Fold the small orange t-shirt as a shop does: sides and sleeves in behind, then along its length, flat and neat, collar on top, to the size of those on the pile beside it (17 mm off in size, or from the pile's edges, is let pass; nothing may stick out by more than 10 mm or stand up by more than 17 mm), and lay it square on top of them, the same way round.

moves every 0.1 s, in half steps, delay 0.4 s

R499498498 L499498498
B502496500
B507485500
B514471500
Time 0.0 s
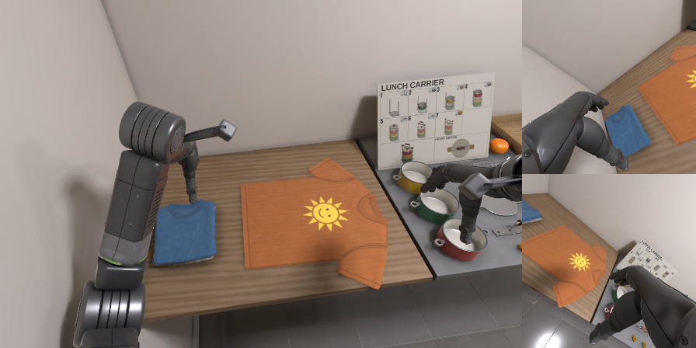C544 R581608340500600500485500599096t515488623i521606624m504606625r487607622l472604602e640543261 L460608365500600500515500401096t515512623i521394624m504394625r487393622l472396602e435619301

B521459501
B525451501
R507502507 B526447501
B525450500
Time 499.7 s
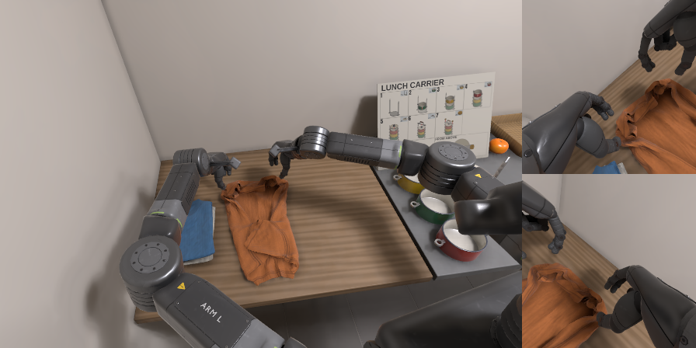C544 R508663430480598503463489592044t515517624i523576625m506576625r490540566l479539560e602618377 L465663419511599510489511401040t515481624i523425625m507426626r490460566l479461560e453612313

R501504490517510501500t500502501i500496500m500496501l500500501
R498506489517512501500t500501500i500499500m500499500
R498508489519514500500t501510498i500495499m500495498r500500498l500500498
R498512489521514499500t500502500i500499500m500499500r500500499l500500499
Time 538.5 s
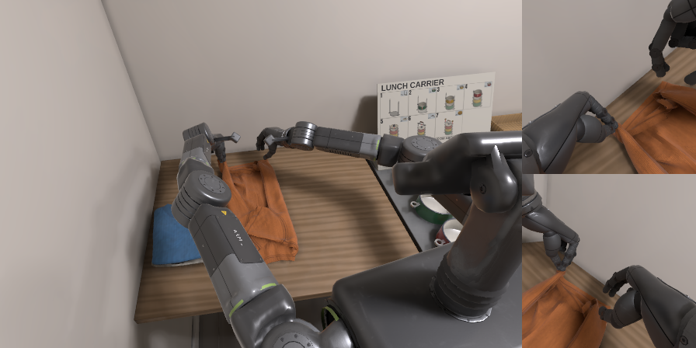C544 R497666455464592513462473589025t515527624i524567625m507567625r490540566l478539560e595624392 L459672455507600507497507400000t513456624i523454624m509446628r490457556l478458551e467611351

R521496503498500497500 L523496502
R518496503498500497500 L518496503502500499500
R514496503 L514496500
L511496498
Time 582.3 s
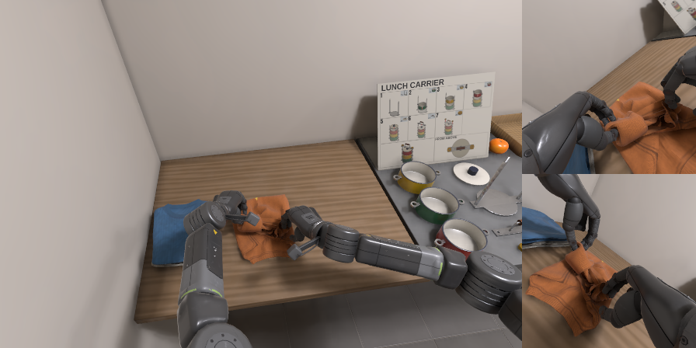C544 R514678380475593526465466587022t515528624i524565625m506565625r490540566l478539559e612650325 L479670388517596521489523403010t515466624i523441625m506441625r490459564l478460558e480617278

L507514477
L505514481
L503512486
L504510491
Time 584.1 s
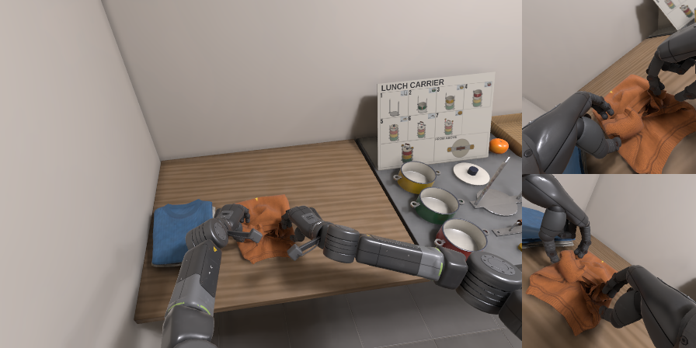C544 R515678380475593527465466587022t515528624i524565625m506565625r490540566l478539559e612650325 L481676380517596521489523403044t515483624i524424626m506423626r490460566l479461559e473614272

hold
R502496496
hold
R502494496498500501500 L503496498
R503494498
R503492498 L503494498498500501500
R503492498498500501500 L503494498
R503490498 L503492498
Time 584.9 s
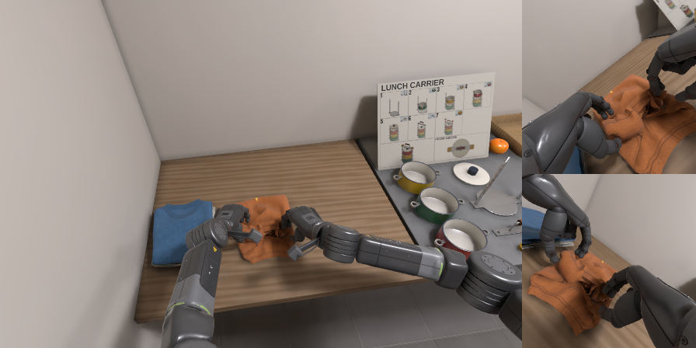C544 R515678379475593526465466587022t515528624i524565625m506565625r490540566l478539559e613650325 L481676380517596521489523403045t515483624i524423626m506423625r490460566l479461559e473614272

R503488498497500502500 L503494498
R502486499496498500500 L503492498
R500478500496498500500 L502488499
R499470503494498501500 L500482500
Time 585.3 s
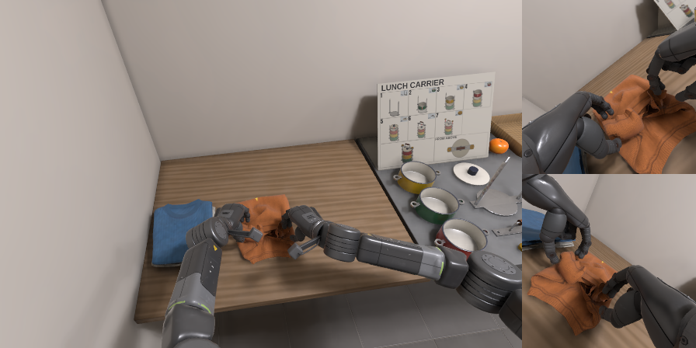C544 R515677379474593525465467588022t515528624i524565625m506565625r490540566l478539559e613650325 L481676380516597520489522403045t515483624i524423626m506423625r490460566l479461559e473614272

R499466503492496503500 L498478501
R498470504492496503500 L498476501
R496476505494496501500 L498476504
R493482507494496501500 L495476508
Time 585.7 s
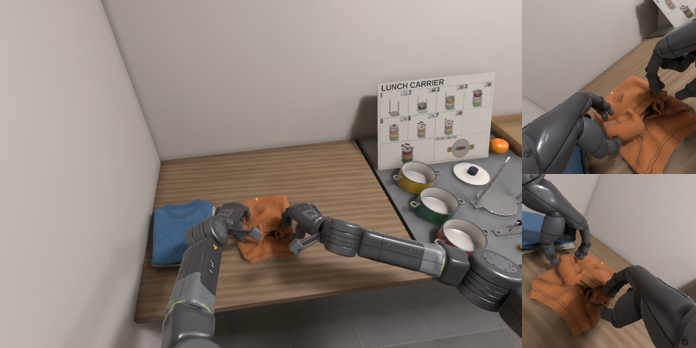C544 R515675379474594523465469588022t515528624i524565625m506565625r490540566l478539559e613649325 L481675380516597520489522403045t515483624i524423626m506423625r490460566l479461559e474613272

R492488510 L495476510
R491492512495498503500 L493478511501500497500
R490494514497498502500 L495478510
R490494514497498502500 L495480510500500496500
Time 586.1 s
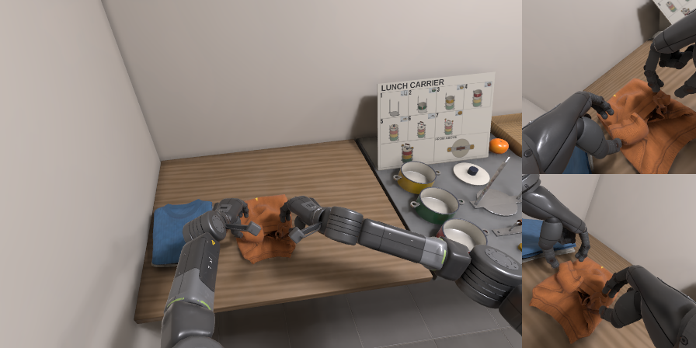C544 R513670380472595517463473589022t515528624i524565625m506565625r490540566l478539559e611646326 L480670381516597520489522403045t515483624i524423626m506423625r490460566l479461559e474612273

R491496512 L496482509
R493496511498498501500 L495486508
R494498506 L499488506
R499496503
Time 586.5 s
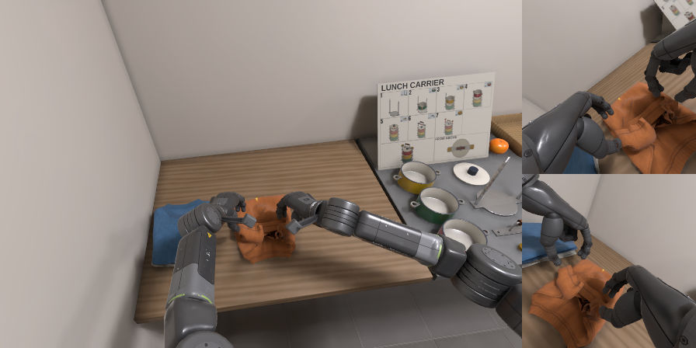C544 R511669382471595513462476589022t515528624i524565625m506565625r490540566l478539559e608644325 L478667384518596520489522403045t515484624i524423626m506423625r490460566l479461559e476613275

L503496498499500498500
hold
hold
R503500498 L502502496501500502500
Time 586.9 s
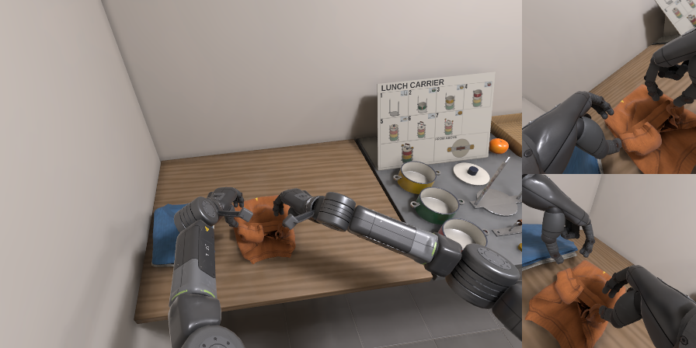C544 R509669385471595512461477589022t515528624i524565625m506565625r490540566l478539559e605642324 L477665386519596520489522403045t515484624i524423626m506423625r490460566l479461559e478614277

R504502500 L501508494
R504504500500502500500 L500514493500502504500
R506506499 L499518491
R506508499502502499500 L501520490500502504500
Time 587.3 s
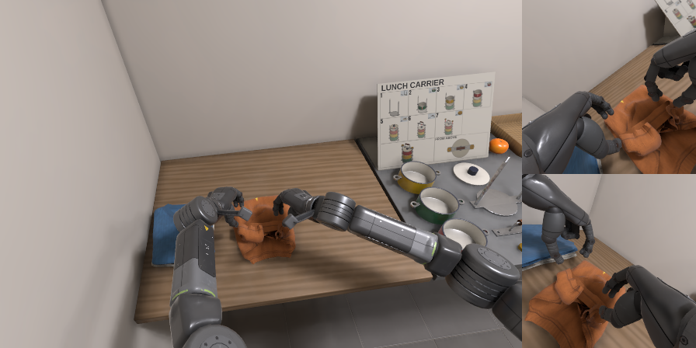C544 R509668385471595512461476589022t515528624i524565625m506565625r490540566l478539559e605642324 L477664386520596519490522403045t515484624i524423626m506423625r490460566l479461559e479615277

R507508500 L501524490499502503500
R504508500 L503524493
R504510500 L503526493499500503500
R504510500 L504526495
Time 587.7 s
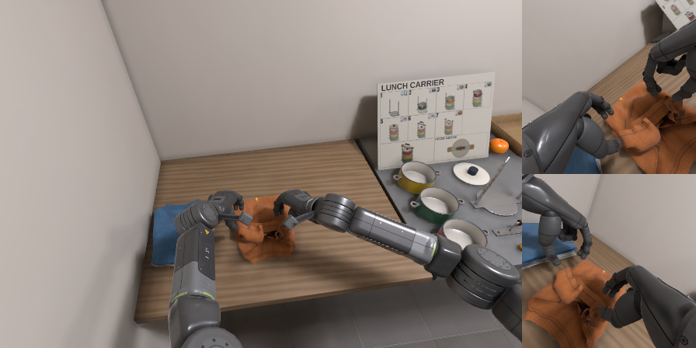C544 R510670385471595512461476589022t515528624i524565625m506565625r490540566l478539559e605643324 L476668385518596519488522403045t515483624i524423626m506423625r490460566l479461559e478616277

R506510499 L504526495
R505510497 L504524495500500500500
R503510498 L505520497
R502506499 L505514497
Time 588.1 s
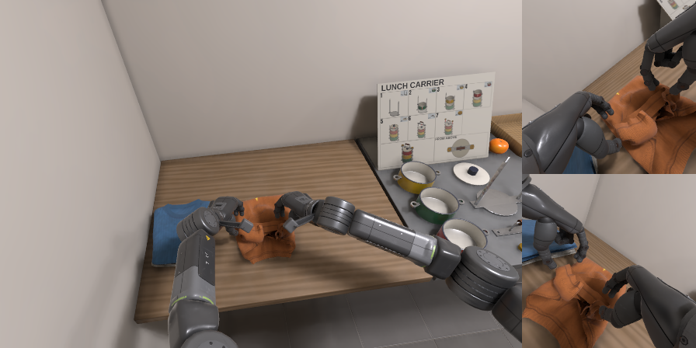C544 R510672385471595513462476589022t515528624i524565625m506565625r490540566l478539559e605644324 L476673384516597519487521403045t515484624i524423626m506423625r490460566l479461559e477617276

R502504499 L505510497
L503504498
hold
L503498498
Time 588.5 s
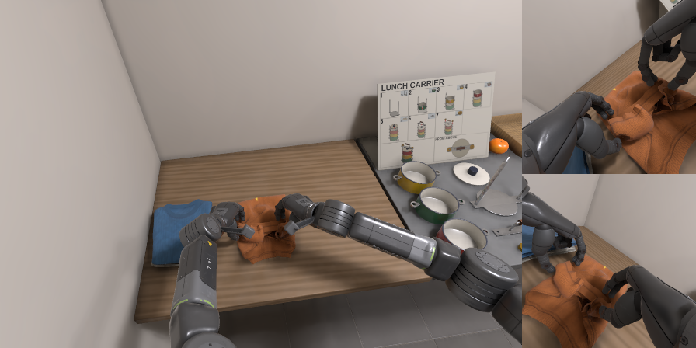C544 R510674385471595513462476589022t515528624i524565625m506565625r490540566l478539559e606645324 L477678384516597519487521403045t515484624i524423626m506423625r490460566l479461559e476620276

hold
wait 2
L503496493
L504496488
L507496484
